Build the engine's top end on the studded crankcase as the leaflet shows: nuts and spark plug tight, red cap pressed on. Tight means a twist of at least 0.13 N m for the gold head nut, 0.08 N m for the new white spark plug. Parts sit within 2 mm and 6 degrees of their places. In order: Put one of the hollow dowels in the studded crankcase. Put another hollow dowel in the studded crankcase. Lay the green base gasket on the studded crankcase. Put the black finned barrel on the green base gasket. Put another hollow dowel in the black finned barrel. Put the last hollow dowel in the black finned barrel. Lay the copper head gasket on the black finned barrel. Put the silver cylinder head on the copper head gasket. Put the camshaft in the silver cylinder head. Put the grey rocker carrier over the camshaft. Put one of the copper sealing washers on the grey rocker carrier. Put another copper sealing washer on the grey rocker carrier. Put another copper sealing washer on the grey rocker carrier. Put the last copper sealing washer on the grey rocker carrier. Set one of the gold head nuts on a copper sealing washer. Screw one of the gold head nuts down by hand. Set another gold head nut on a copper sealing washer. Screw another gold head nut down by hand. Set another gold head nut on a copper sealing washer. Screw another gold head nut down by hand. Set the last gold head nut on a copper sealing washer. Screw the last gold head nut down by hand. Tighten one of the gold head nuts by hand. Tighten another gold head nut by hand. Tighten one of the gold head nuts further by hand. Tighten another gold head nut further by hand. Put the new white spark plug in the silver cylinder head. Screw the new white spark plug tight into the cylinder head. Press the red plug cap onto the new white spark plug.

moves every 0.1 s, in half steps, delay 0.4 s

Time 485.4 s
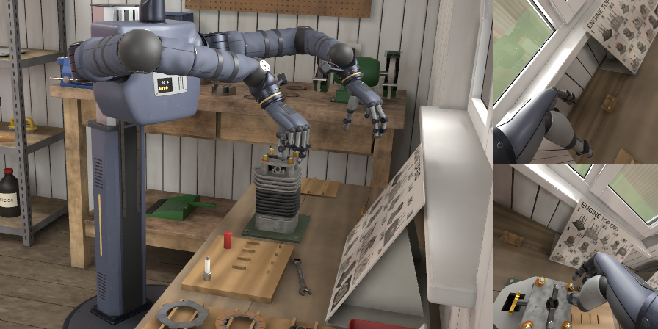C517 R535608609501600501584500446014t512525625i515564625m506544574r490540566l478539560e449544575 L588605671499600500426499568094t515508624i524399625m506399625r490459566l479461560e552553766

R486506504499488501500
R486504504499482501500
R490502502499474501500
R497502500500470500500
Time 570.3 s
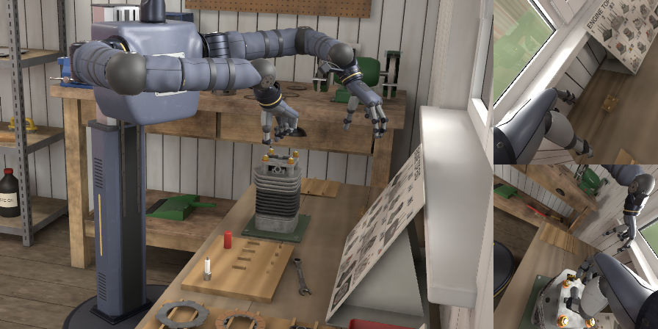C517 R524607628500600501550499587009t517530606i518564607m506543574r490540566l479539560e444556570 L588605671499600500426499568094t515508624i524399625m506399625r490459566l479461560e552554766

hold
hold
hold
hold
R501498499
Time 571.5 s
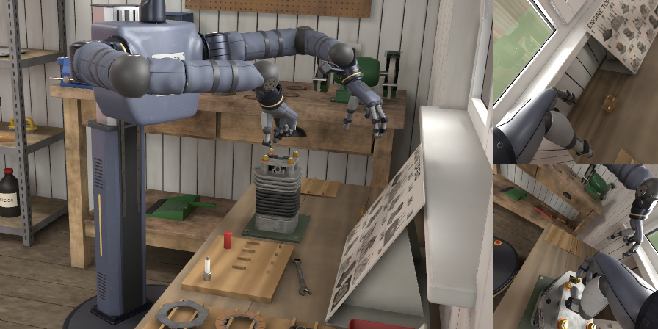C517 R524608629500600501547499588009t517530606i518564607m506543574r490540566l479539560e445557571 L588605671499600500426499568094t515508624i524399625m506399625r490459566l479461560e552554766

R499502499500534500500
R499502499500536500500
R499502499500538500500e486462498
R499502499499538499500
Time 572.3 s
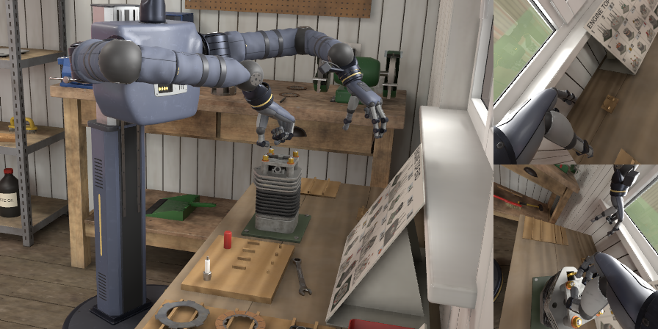C517 R523609628500600500581500559009t517530606i518564607m506543574r490540566l479539560e439547569 L588605671499600500426499568094t515508624i524399625m506399625r490459566l479461560e552553766

R499502499500538500500
R500502500500536500500
R500502500500532500500
R499504501500524500500
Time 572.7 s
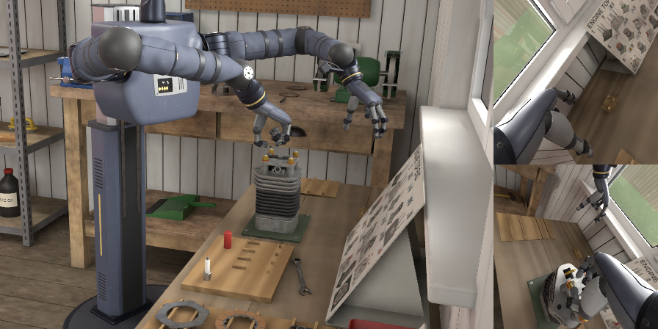C517 R523609628500600500594500534009t517530606i518564607m506543574r490540566l479539560e440542570 L588605671499600500426499568094t515508624i524399625m506399625r490459566l479461560e552553766

R499514501500514500500
R500520500500506500500
R499516499
hold
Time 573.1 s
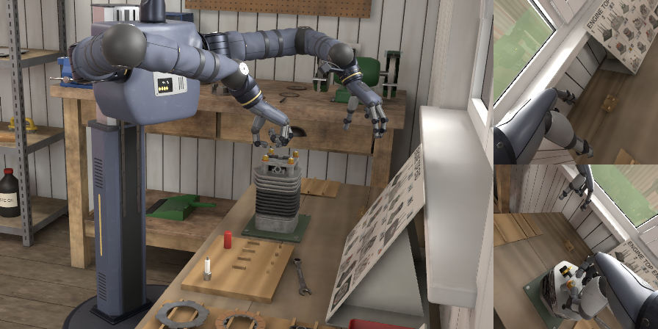C517 R523610628500600500599500511009t517530606i518564607m506543574r490540566l479539560e441542571 L588605671499600500426499568094t515508624i524399625m506399625r490459566l479461560e552553766

hold
hold
Rt500505500i500495500
hold
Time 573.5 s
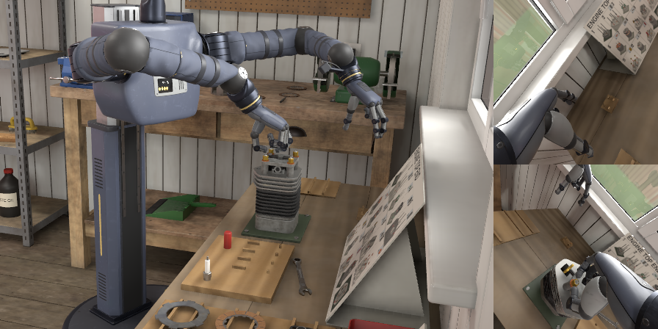C517 R523613628500600500600500508009t517530606i518564607m506543574r490540566l479539560e442544571 L588605671499600500426499568094t515508624i524399625m506399625r490459566l479461560e552553766

hold
Ri501495500
Rt500500499i500497499
Rt501508495i502490494m500500497r500500498l500500498
Rt502515491i503484490r500500497l501500497
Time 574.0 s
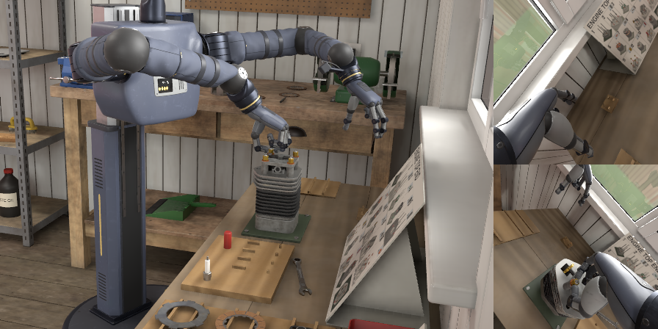C517 R523613628500600500600500508003t517534607i518560608m506543574r490540566l479539560e442544571 L588605671499600500426499568094t515508624i524399625m506399625r490459566l479461560e552553766

Rt503517490i504483489m500500497
Rt503518490i504482489m500500497r500500497l501501497
Rt502518490i503481488m500500497r500500497
Rm500500497l500500498
Rt502516491i504483489m500500497r500500497l500500498
R499500501t502518489i503481487m500500497l500500498
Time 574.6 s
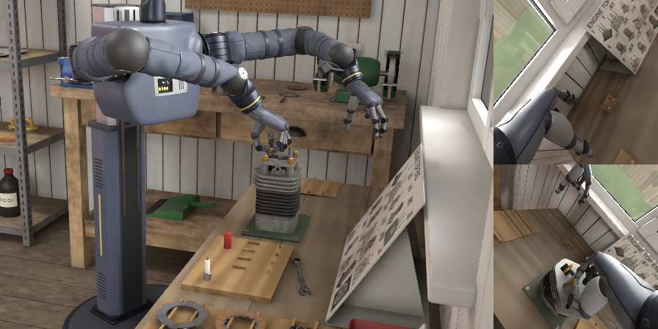C517 R523613628500600500600500508001t518535605i518559608m506543570r490540563l479539557e442544571 L588605671499600500426499568094t515508624i524399625m506399625r490459566l479461560e552553766

Ri504481487m500500497r500501497l500501498
Rt502514492i503485490m500500497l500501498
Ri503484490l500501498
Rt501510495i502488493m500501498r499501498
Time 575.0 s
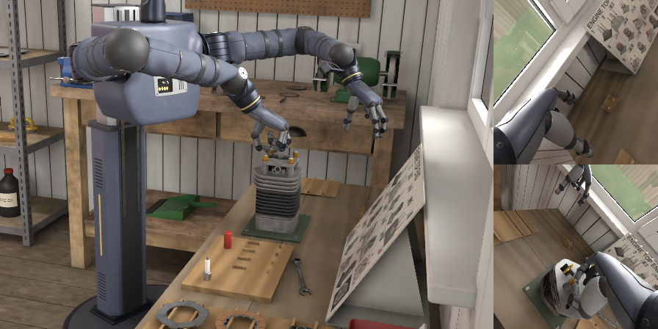C517 R523613628500600500600500508001t517535606i518559608m506543566r491540559l479540554e442544571 L588605671499600500426499568094t515508624i524399625m506399625r490459566l479461560e552553766

R499500501500508500500t501511494i502487492l500501499e504494504
R499500501500520500500t501507497i502491495m500501499r499501499l500501499e510494507
R499500501500528500500t502508496i502490494r500502499
R499500501500530500500
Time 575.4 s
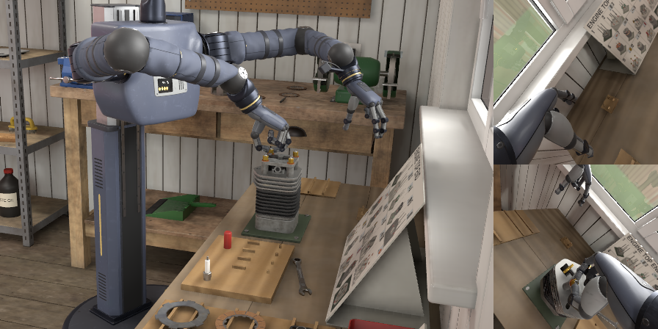C517 R523613628500600500600500508001t517535606i518559608m506544563r490541557l478541551e442544571 L588605671499600500426499568094t515508624i524399625m506399625r490459566l479461560e552553766

R499500501500530500500t502510495i502488493
R499500501500532500500t503512493i503486492
R499500501500532500500t503514492i503485491
R499500501500530500500t504516491i504484490e524490519
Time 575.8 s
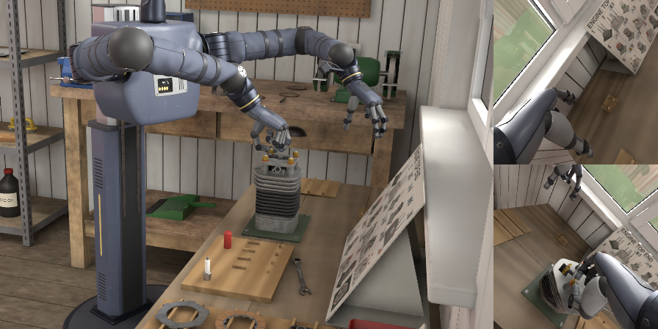C517 R523613628500600500599500489002t517535606i518559608m506545563r490543555l478542551e445543573 L588605671499600500426499568094t515508624i524399625m506399625r490459566l479461560e552553766

R499500501500530500500t504518489i504482488
R500500503499530501500
R499500501499532501500
R499500501500532500500
